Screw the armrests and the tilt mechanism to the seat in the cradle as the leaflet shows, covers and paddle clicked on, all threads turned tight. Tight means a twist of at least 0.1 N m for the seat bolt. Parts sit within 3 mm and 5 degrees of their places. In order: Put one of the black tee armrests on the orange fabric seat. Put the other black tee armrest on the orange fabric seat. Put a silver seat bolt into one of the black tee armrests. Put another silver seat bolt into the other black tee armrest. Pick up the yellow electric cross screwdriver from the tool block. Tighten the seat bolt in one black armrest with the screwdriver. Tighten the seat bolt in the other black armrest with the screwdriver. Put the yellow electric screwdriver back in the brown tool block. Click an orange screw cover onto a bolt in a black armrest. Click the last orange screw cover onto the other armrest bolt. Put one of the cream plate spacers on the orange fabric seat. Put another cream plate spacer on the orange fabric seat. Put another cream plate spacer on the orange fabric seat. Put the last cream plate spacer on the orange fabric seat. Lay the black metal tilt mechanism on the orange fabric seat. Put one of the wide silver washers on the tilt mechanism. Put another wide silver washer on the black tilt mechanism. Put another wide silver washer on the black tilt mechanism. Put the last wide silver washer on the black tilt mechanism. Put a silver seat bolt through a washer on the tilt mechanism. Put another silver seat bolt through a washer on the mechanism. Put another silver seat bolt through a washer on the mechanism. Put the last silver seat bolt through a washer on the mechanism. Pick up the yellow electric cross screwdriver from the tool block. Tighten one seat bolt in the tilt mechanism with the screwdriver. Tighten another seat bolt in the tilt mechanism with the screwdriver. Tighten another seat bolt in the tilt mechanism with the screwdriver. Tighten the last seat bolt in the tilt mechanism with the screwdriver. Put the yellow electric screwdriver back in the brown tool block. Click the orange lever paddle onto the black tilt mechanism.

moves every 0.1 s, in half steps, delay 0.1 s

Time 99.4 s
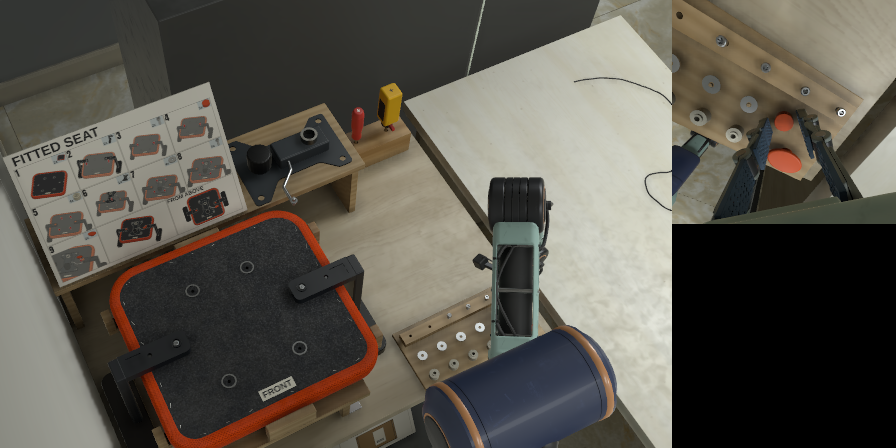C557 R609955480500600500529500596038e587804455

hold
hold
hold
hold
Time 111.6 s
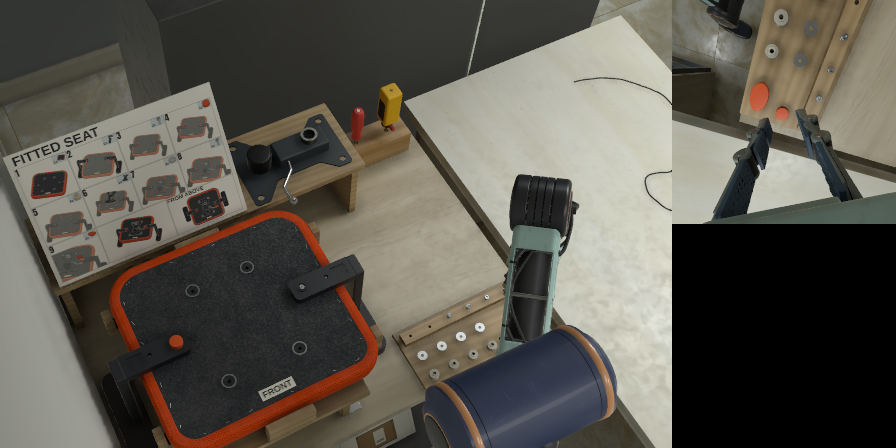C557 R617937485499600499412500548038e594793447

R505540503
R500518500
hold
R500500500
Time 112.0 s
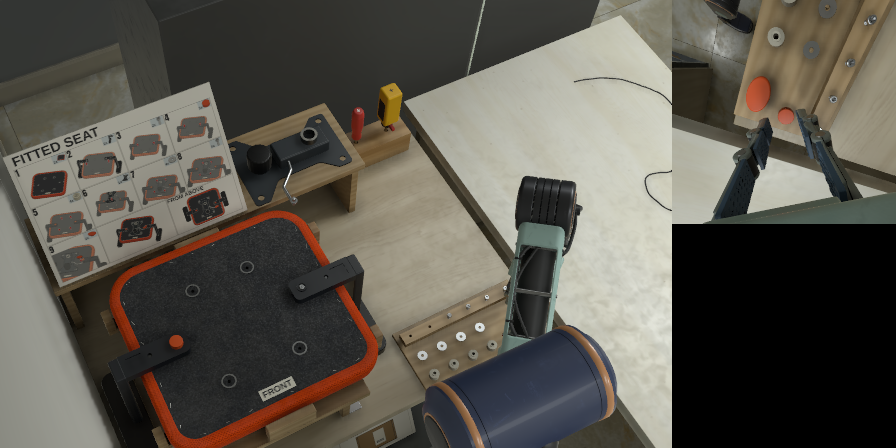C557 R620947486500600499411500546038e597800451

hold
R500502500
R499516502
R499530506
R500532504
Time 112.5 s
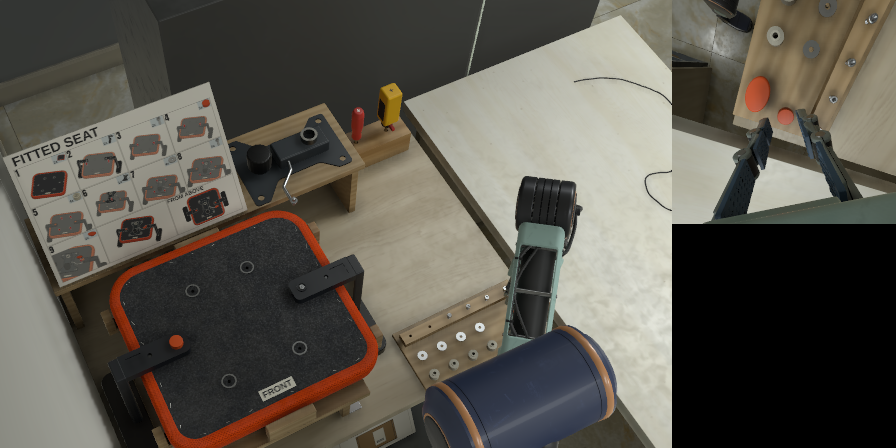C557 R620948486500600500411500546038e597801452

R499528502
R501518503
R502510501
R500504500
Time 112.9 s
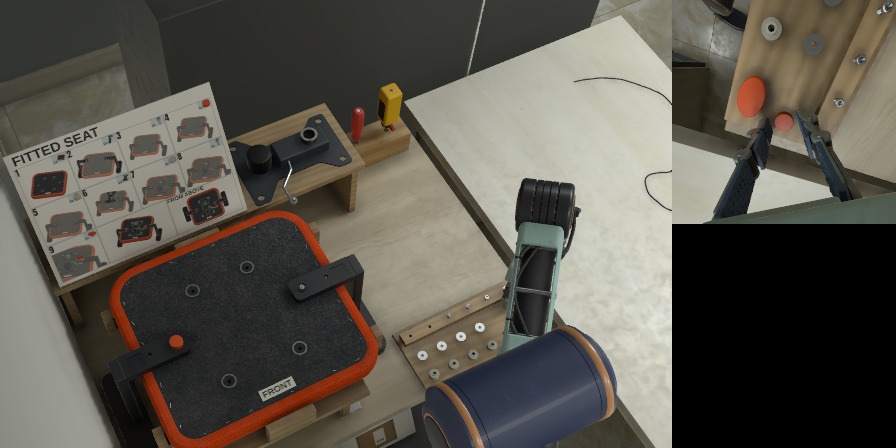C557 R620954487500600499411501546038e598806455

hold
hold
R500500500500500500474
hold
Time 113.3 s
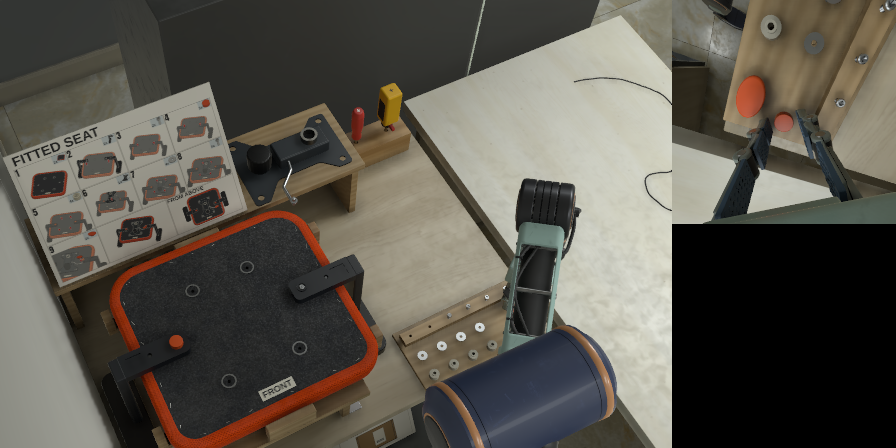C557 R620955487500600500411500546038e599806455

hold
hold
hold
hold
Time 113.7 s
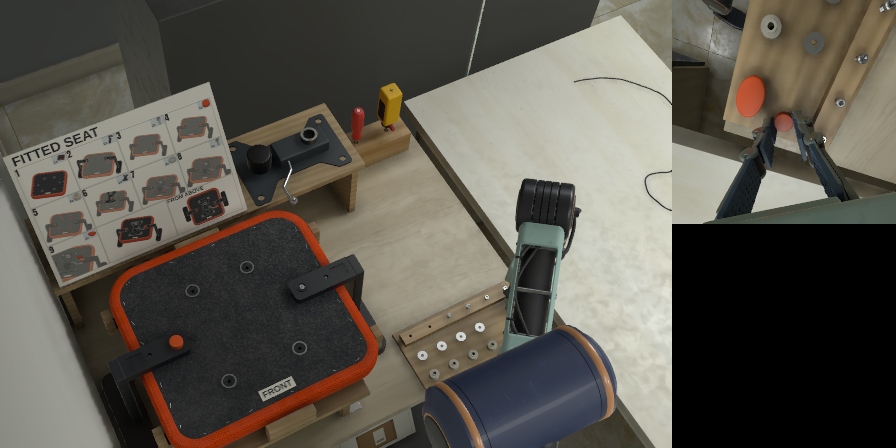C557 R620955487500600500411500546025e599806455

hold
hold
R498482499
R496462498500502500500e482470487
R489436499500506500500e466452479
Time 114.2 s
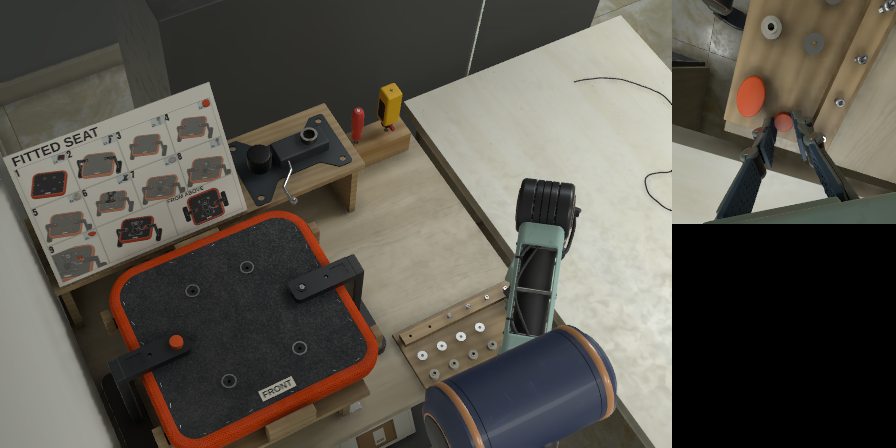C557 R620953487500600500411500546025e598805454

R477420498499510497500e453440469
R462410496499512497500e439434460
R449412491499512497500e432438457
R435418492496512498500
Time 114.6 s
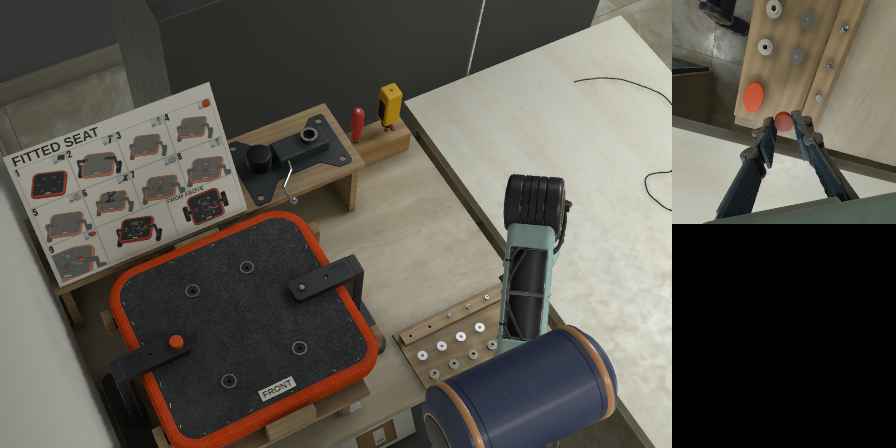C557 R615937486501600500414501552025e589792447

R426422492496512498500
R423428490497512496500
R421434489497512496500
R415440489496514498500
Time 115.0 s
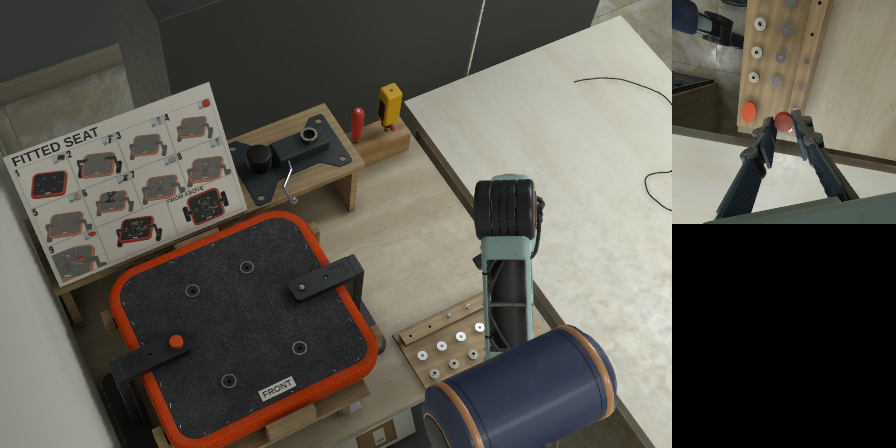C557 R600919484503600499420503559025e574781436

R412442490496512498500
R410446489499512497500
R408448488499512497500
R405452486496512498500
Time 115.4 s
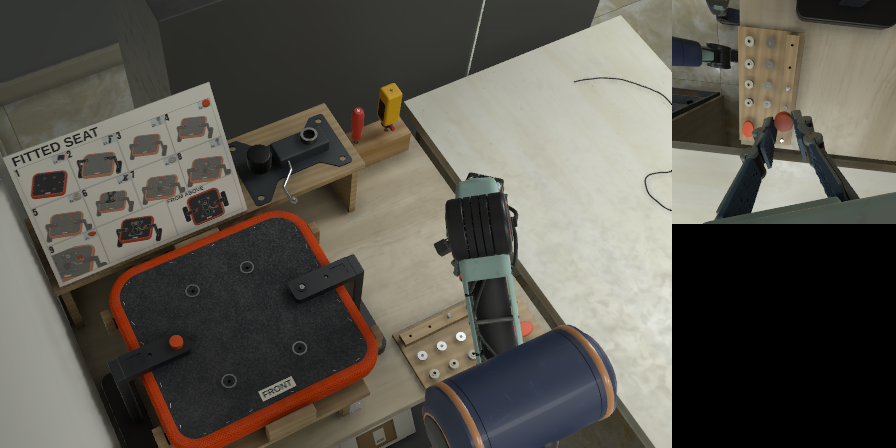C557 R581906481505600498426505567025e562774424

R404454488496512498500
R404458488498512499500
R402458487498512499500
R403462485498512499500
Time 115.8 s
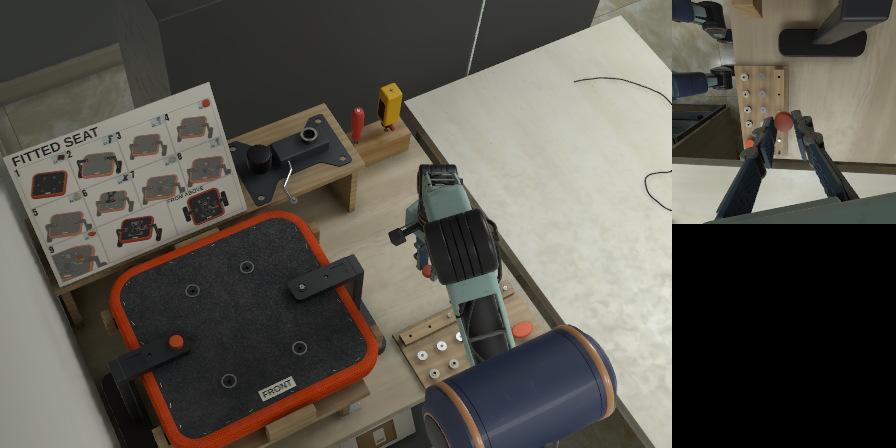C557 R560896478506600496433507573025e555770413

R402466487498512499500
R402470487498512499500
R400472486498512499500
R396476486498512499500
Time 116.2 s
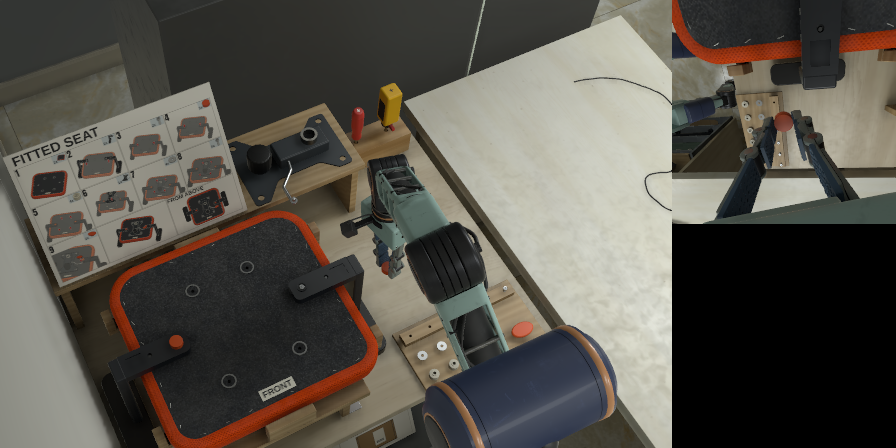C557 R539888475507600495440509579025e548770407

R396480486498512499500
R399488485498512499500
R400496486498512499500
R417512488498510499500
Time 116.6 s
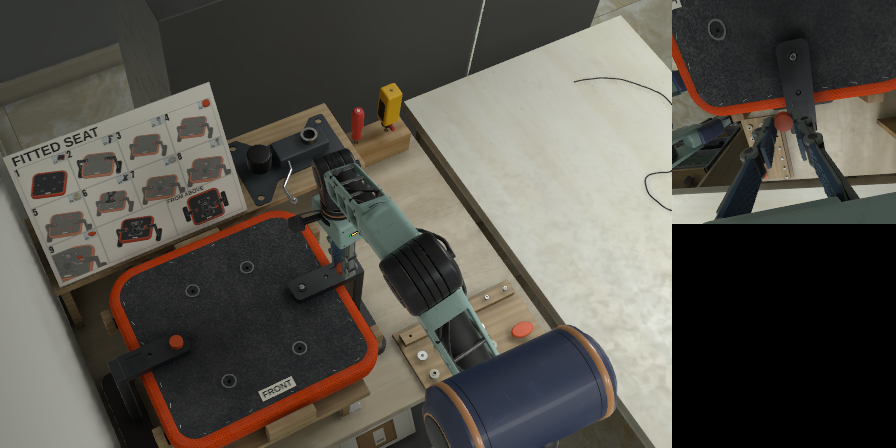C557 R516884471508599493448511585025e540774405

R436526490497508501500
R462534496499506502500
R487530500
R497518501
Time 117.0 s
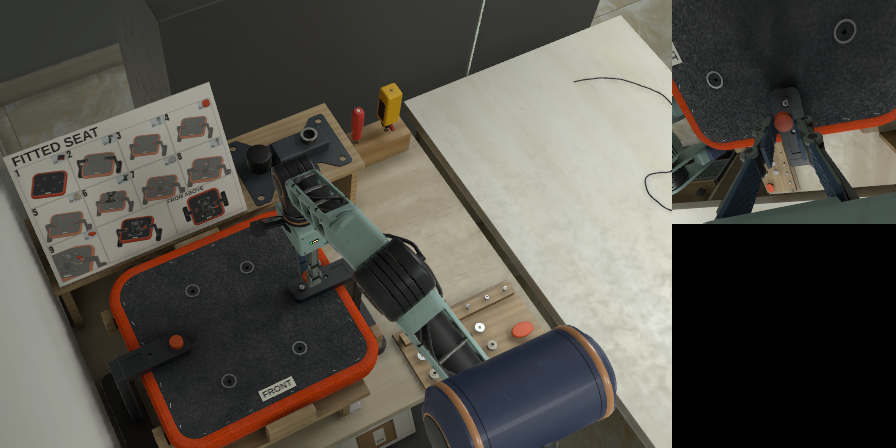C557 R502888469509599491454512588025e532780406

hold
hold
R501500498
R498502499
R486508498
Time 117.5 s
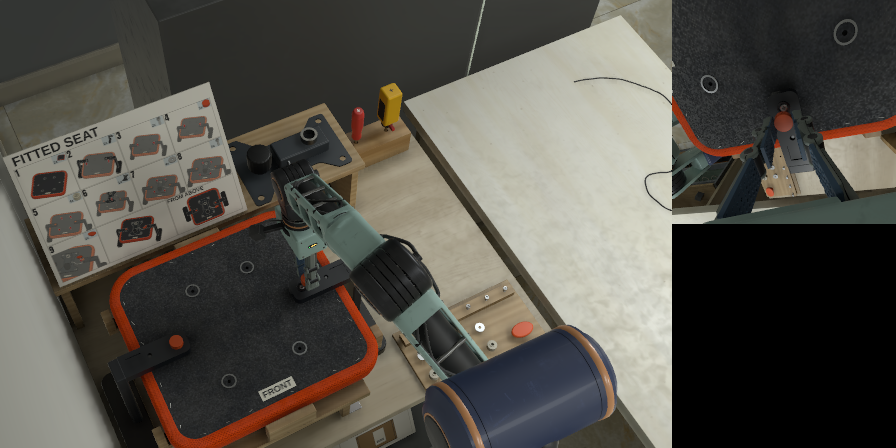C557 R501890469508599491454512588025e531781407

R475516497498500499500
R482518496
R495514497
R503510499
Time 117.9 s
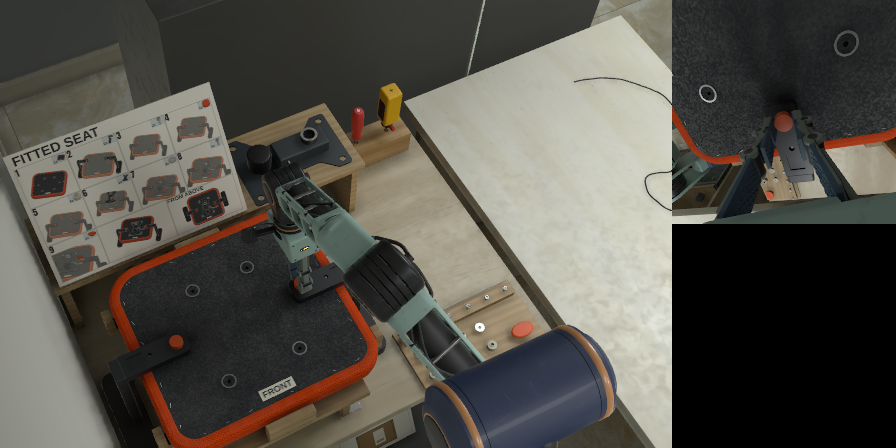C557 R498893468509599490454513588025e529783407

R503506499
R504504497
R507506494
R507506494505500504500
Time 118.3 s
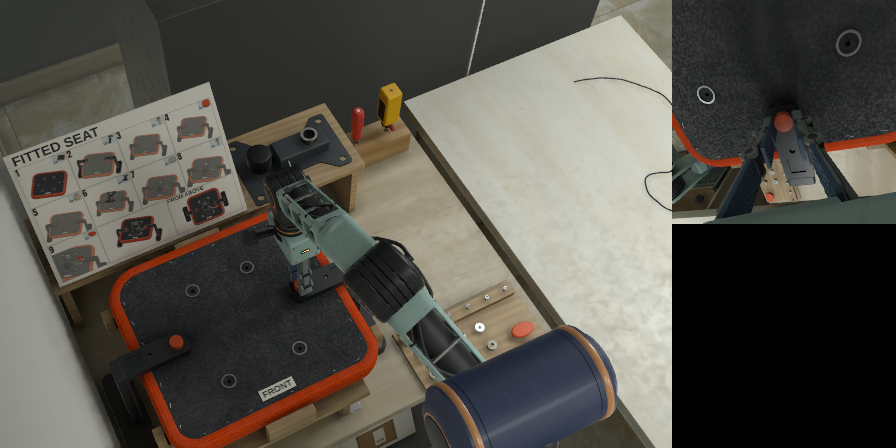C557 R498894468508599491454512588025e529783407

R504504497509500509500
R502502496511500510500
R501502498509500509500
R501502498506500505500
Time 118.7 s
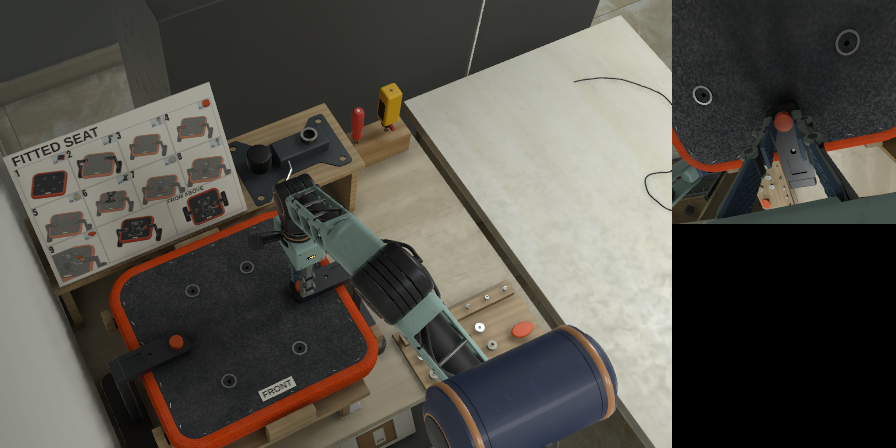C557 R499895468503600497453504588025e532779404

R500502500
hold
hold
R500506500
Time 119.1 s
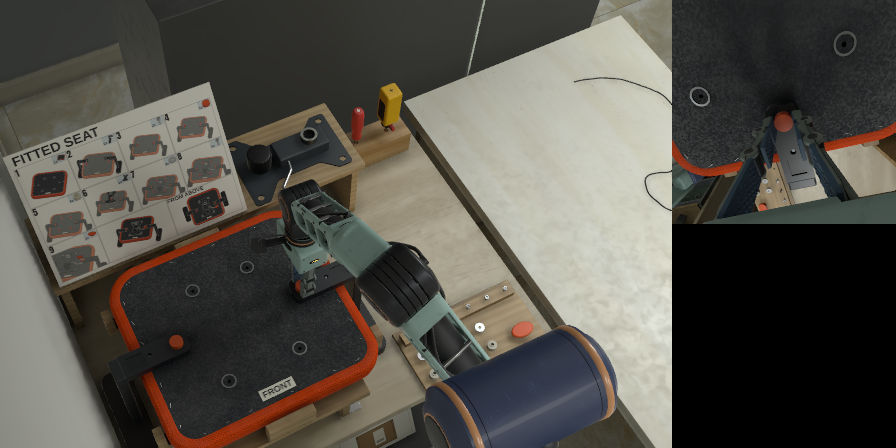C557 R499895467500600499453501588025e533778403

R500512500
R500516500
R500518500
R500520500
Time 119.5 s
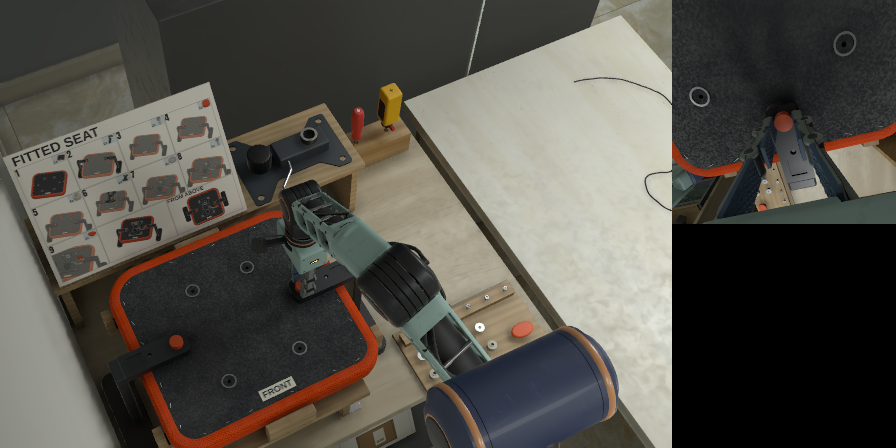C557 R499895467500600500453500588025e533778403

R500520500e487510499
hold
hold
R500514500
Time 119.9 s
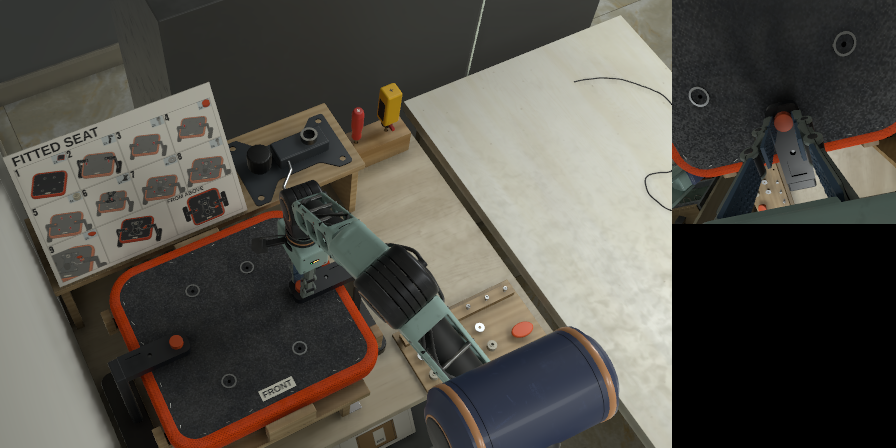C557 R499895467500600500453500588025e532778403

R500508500
R500502500
R500496500
hold
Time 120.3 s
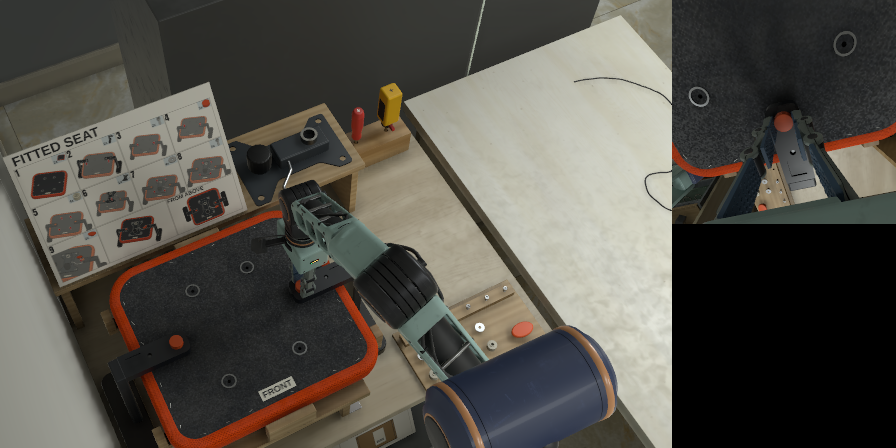C557 R499895467500600500453500588025e533778402

hold
R500500500
hold
hold
hold
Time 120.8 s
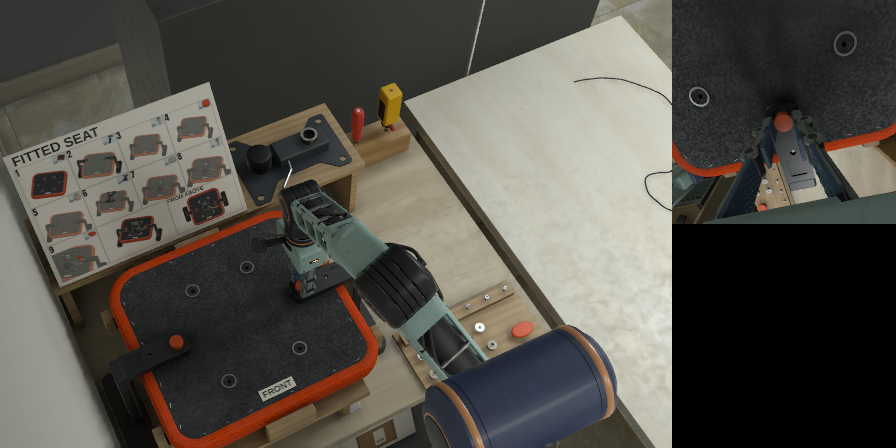C557 R499895467500600499453501588025e532778403

R500500500500500500513
hold
hold
hold
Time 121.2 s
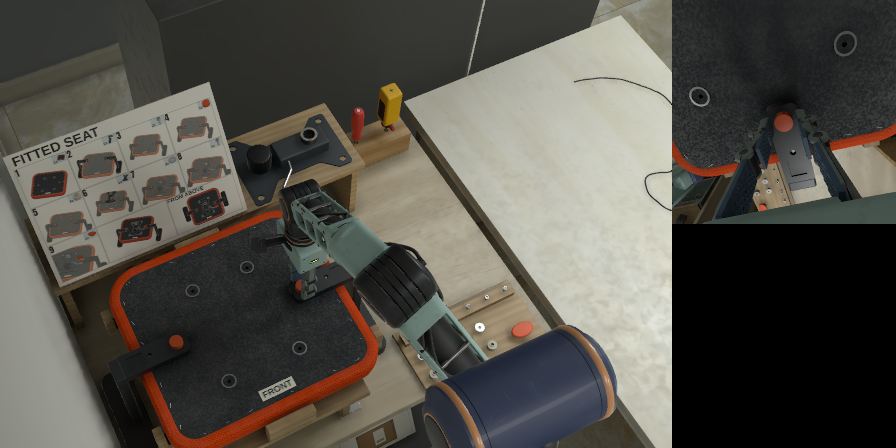C557 R499895467500600499453501588038e532778403

hold
hold
R504474497
R511450496
R535448488500500500497
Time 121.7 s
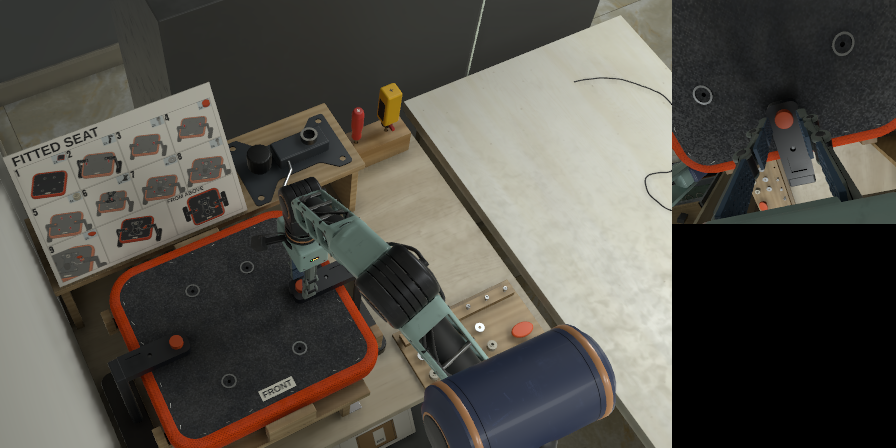C557 R499891467500600499453501588038e533777402

R562466481500500500497
R585488474
R596508470
R600524470
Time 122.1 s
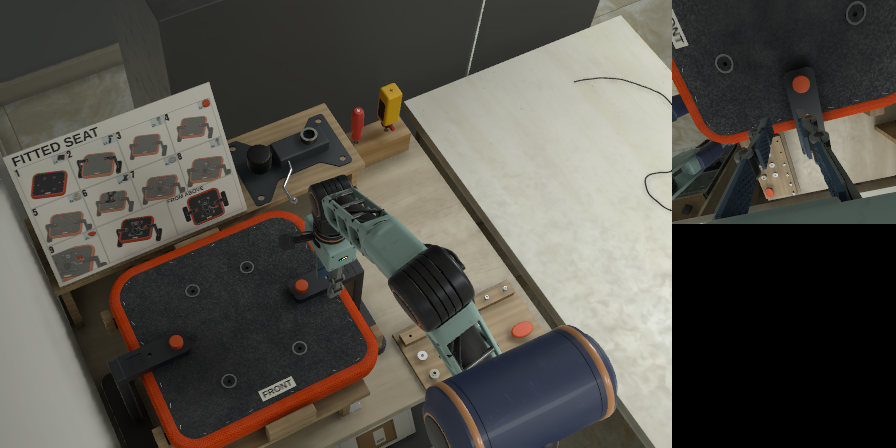C557 R514886463499600500453500588035e544769397

R598532471
R596542470
R594548469
R588554473
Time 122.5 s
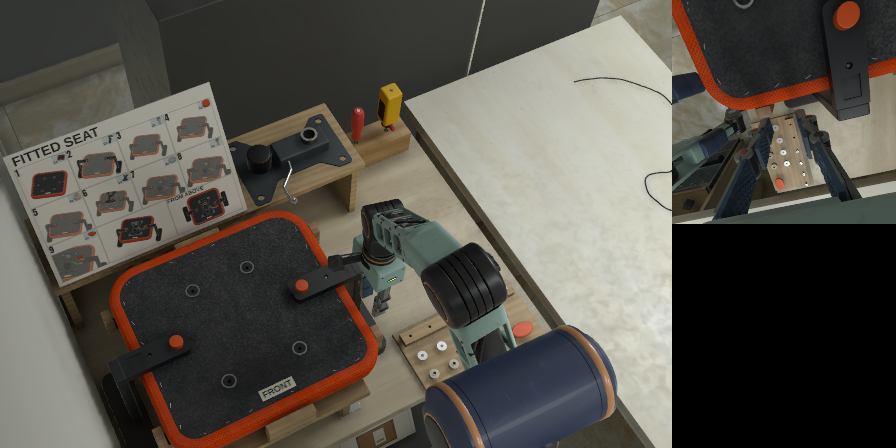C557 R536894456499600500453500588035e554764395

R583560473
R581568474
R575574476
R569580480
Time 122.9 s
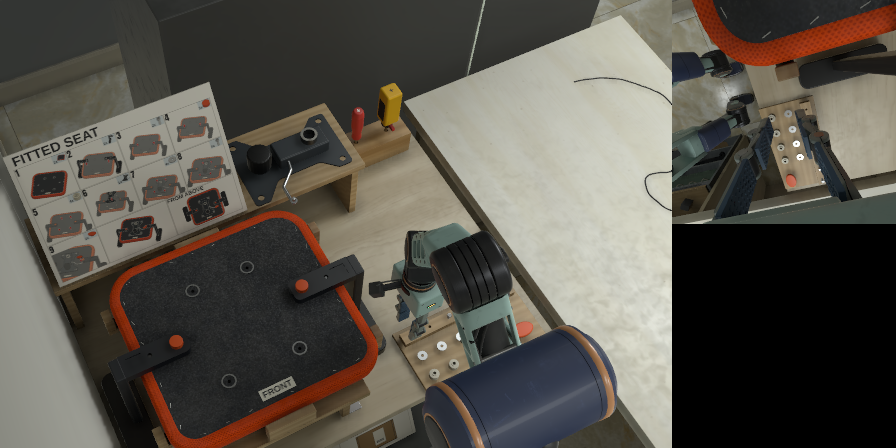C557 R554908450500600499453500588035e557765401

R562586481
R552594484
R542598486
R528590491
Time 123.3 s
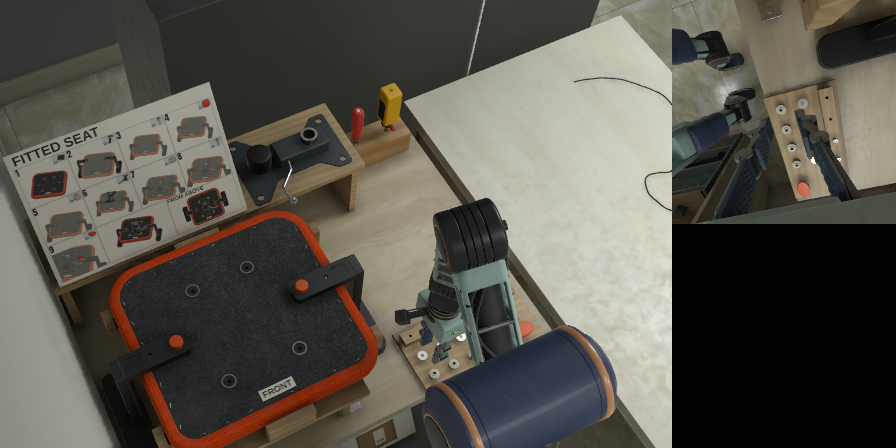C557 R567928447500600499453501588035e560772420

R517580492502502501500
R505558498
R500538500
R497518501
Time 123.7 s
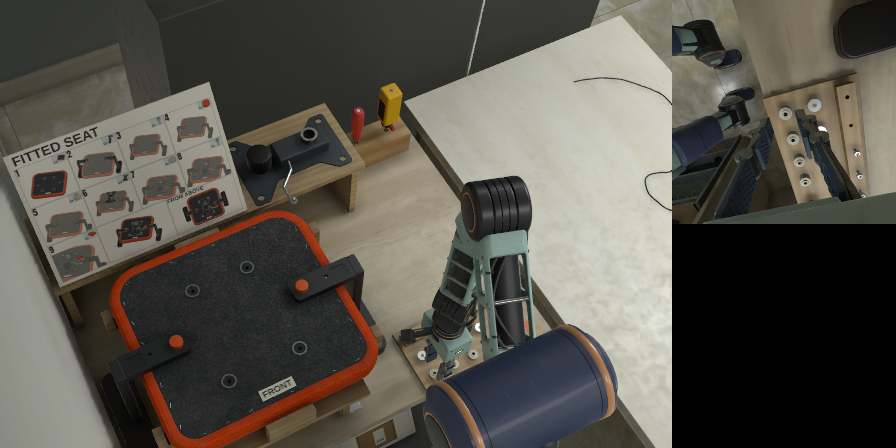C557 R570944446501600500454500589035e573785440

hold
hold
hold
R504518500
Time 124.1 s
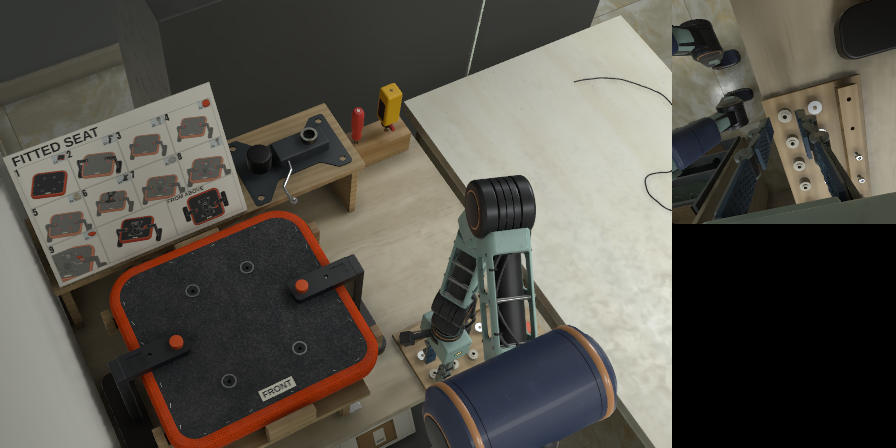C557 R570945446500600500454500589035e575788443

R508536502
R507538503
R501530503
R500520500
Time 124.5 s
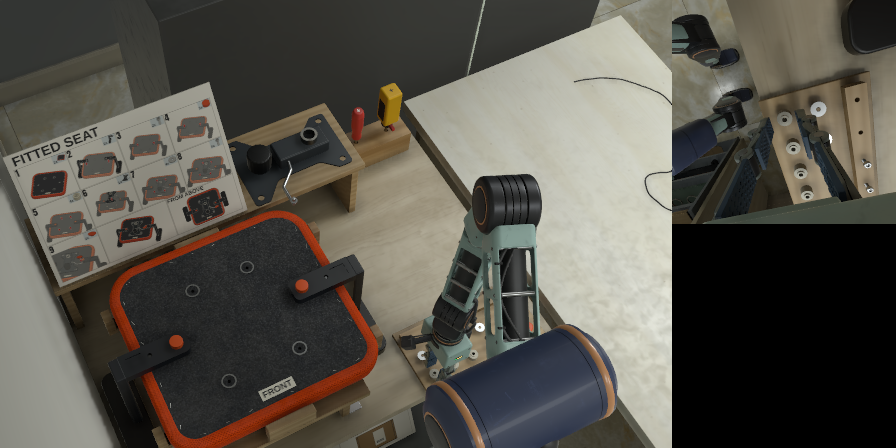C557 R571952446500600500454500589035e579794448

R502512501
R500506500
hold
hold
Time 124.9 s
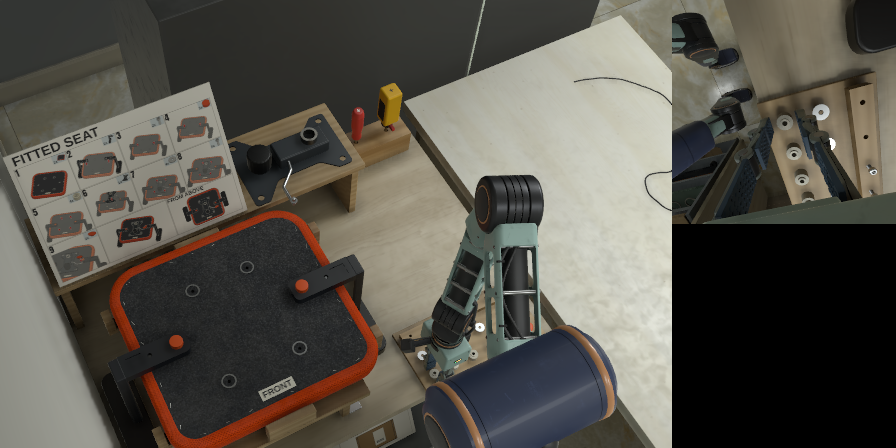C557 R571954446500600500454500589035e581797451

hold
R500500500500500500477
hold
hold
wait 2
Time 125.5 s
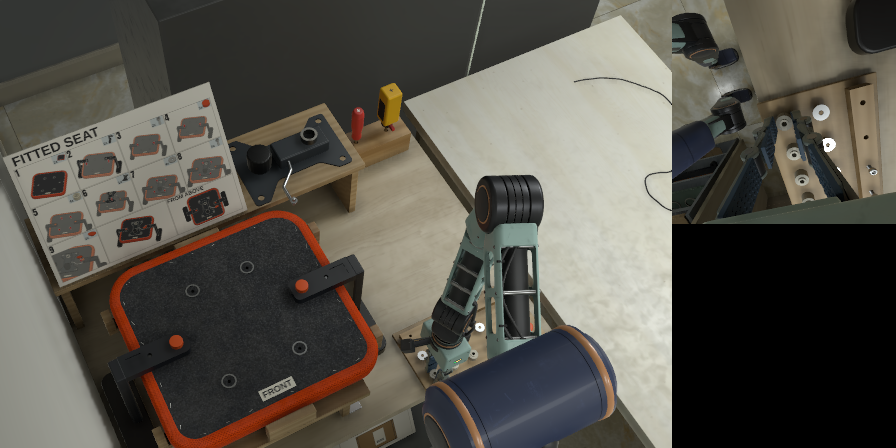C557 R571954446500600500454500589021e581797451

hold
hold
hold
R500482500
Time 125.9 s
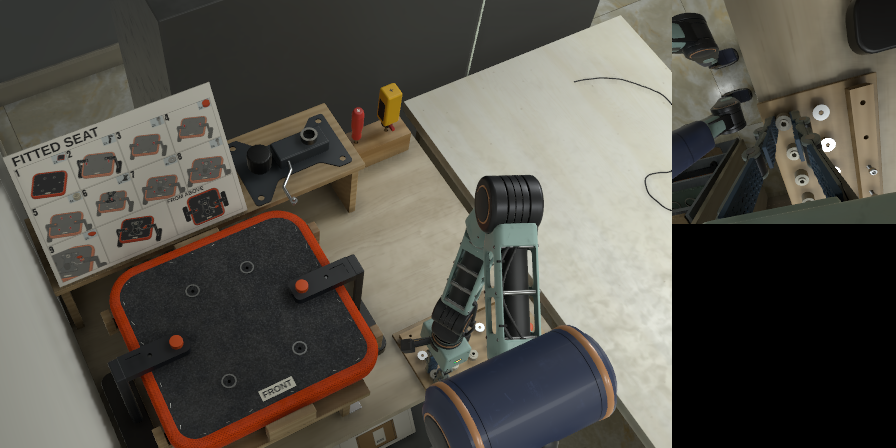C557 R571954446500600500454500589021e581797451

R500460500
R498434499
R494416499
R486404498
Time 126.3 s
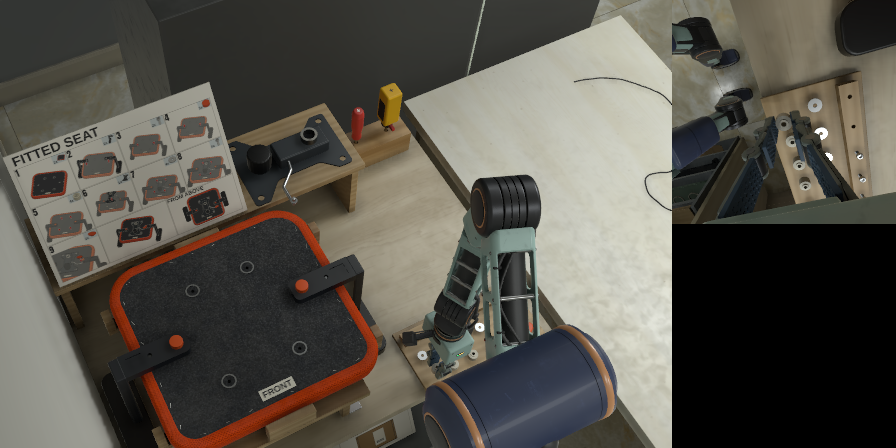C557 R571943446500600500454500589021e578788444

R479398497
R469396494
R462400491
R455406488
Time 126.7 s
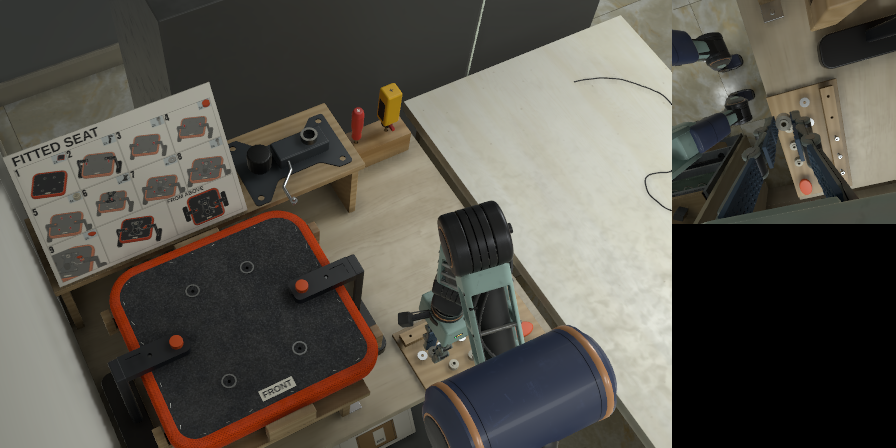C557 R566921445499600500454499589021e561771418

R449410487
R440416487e530466408
R433422484
R424432482
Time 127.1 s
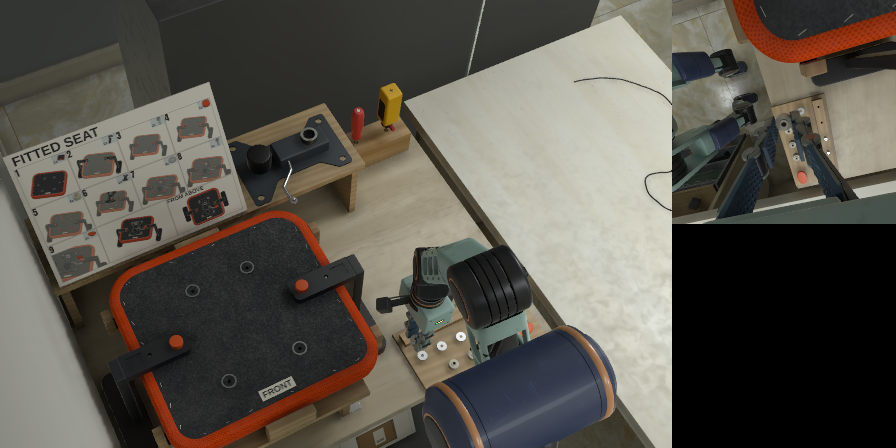C557 R554902442500600500454500589021e562761393

R415438480
R408446479
R406454480
R402464478
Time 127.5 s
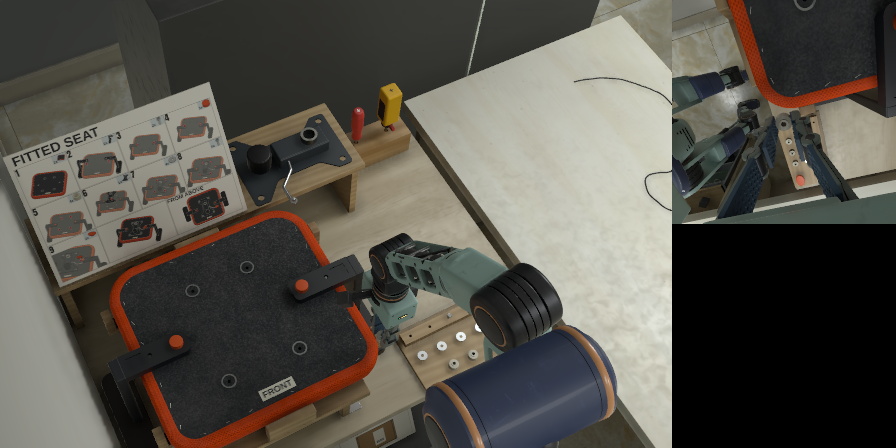C557 R535889437500600500454500589021e569758384

R400472477
R399478475
R397484474
R395492475
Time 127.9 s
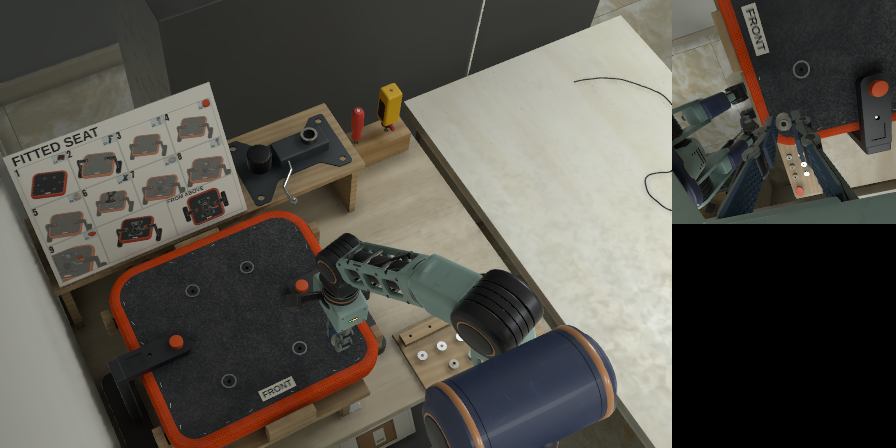C557 R513883431501600500454500589021e563759382

R397500476
R397506476
R399510475
R398518477
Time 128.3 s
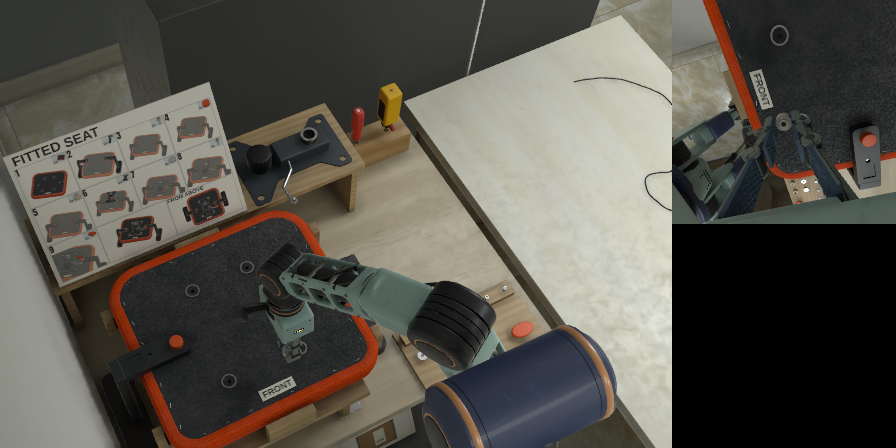C557 R491883426501600500454501589021e549764381

R402528478
R416536481e434540491
R437542484
R464538492501498503500
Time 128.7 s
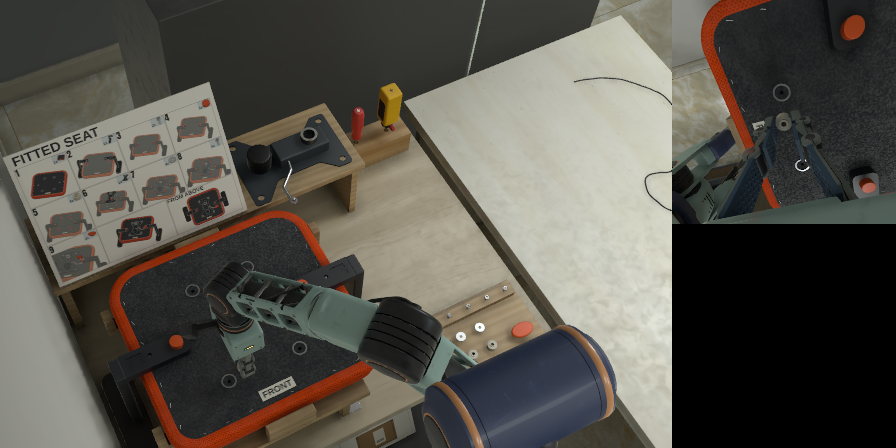C557 R471890421501600499454501589021e533773379

R486532498
R497518501
hold
hold
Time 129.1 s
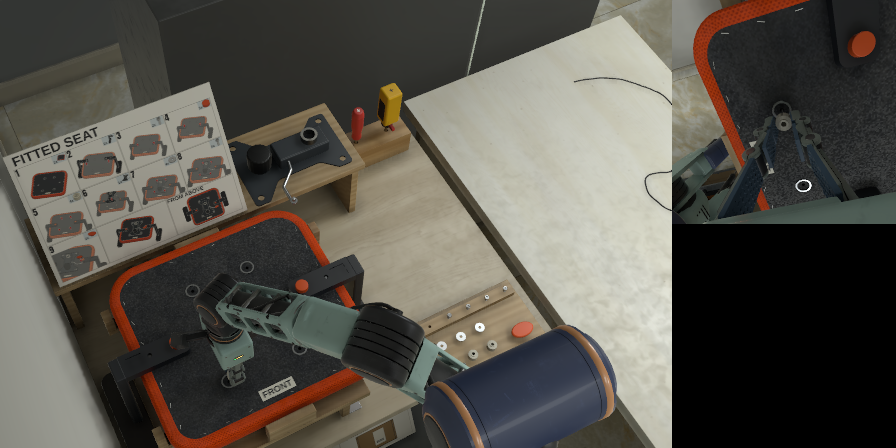C557 R468895420500600500453500588021e527777379

hold
R492504494
R485506491
R487508494
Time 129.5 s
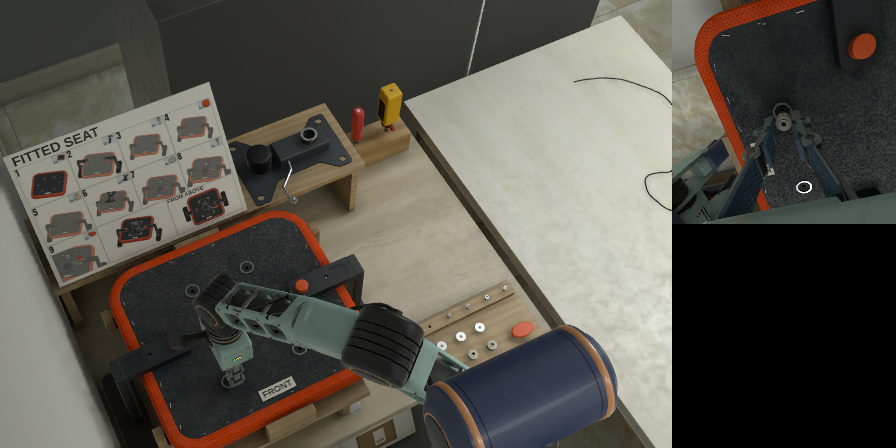C557 R467895419500600500453500588021e527777379

R495510497
R500512500
R500512500
R500510500
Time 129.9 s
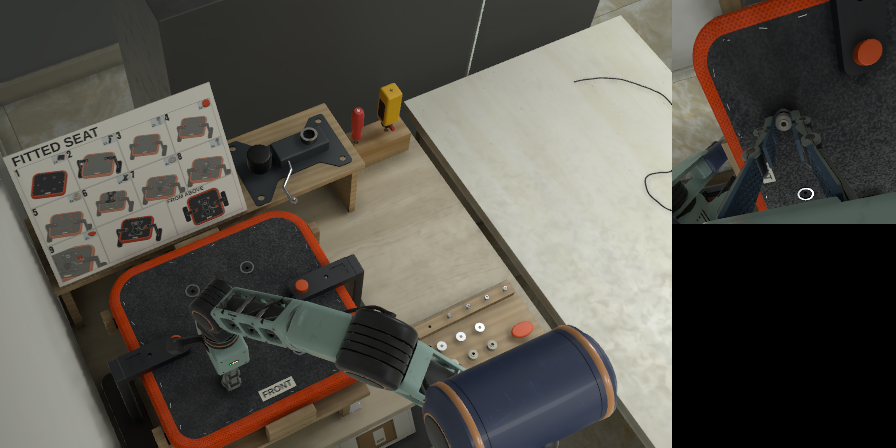C557 R466898419500600500453500588021e525778379

R500508500
R500506500
hold
hold
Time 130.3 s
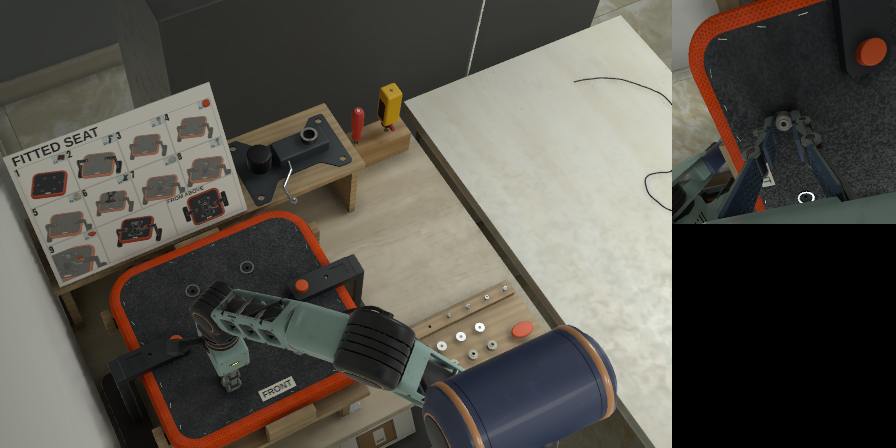C557 R465899419500600500453500588021e525779379

hold
R500500500500500500515
hold
hold
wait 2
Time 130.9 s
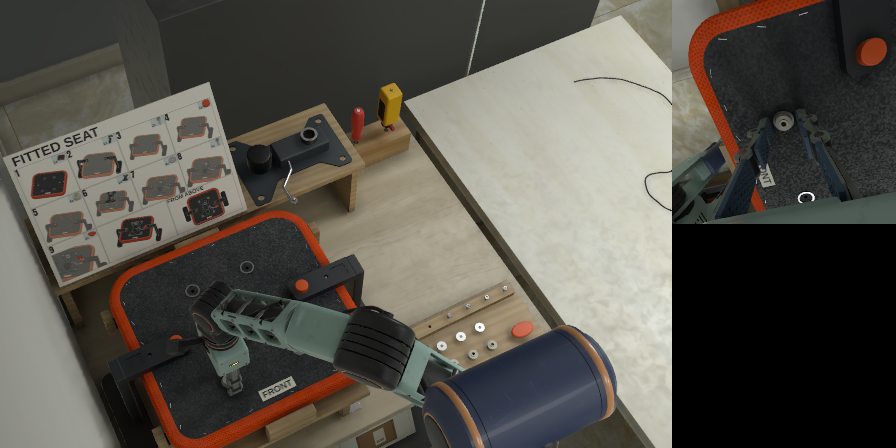C557 R465899419500600500453500588036e525779379

hold
R506478501
R518458504
R547452513
R574458521
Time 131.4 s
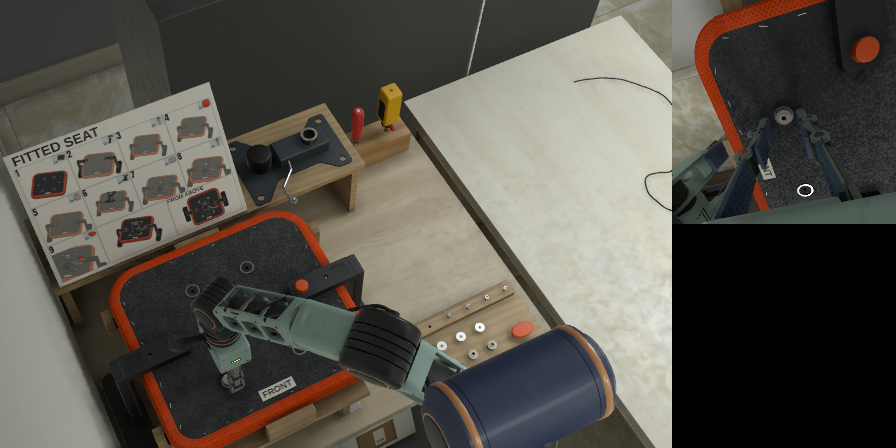C557 R467895419500600500453500588036e528777378

R592466526
R600476527
R602486528
R604492529
